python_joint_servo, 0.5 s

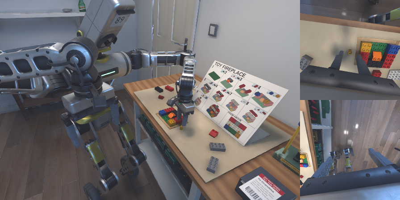R joints 136 49 -112 101 121 -98 49, 403 -233 283, 0 0 -100, 0 -100 0, 110. L joints 91 51 -95 112 -91 86 -56, 409 201 71, 0 0 -100, -89 45 1, 41. Torso joints 344. Base. Camera 741 -378 588, -59 62 -52, 72 69 1
right.servo_j([2.369, 0.853, -1.963, 1.766, 2.107, -1.707, 0.848])
right.gripper.move(0.110)
left.servo_j([1.591, 0.892, -1.657, 1.954, -1.582, 1.505, -0.981])
left.gripper.move(0.041)
torso.move(0.344)
base.move(0.000, 0.000, 0.000)

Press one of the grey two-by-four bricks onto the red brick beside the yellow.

left.servo_j([1.556, 0.550, -1.623, 1.183, -1.561, 1.519, -1.750])
left.gripper.move(0.048)
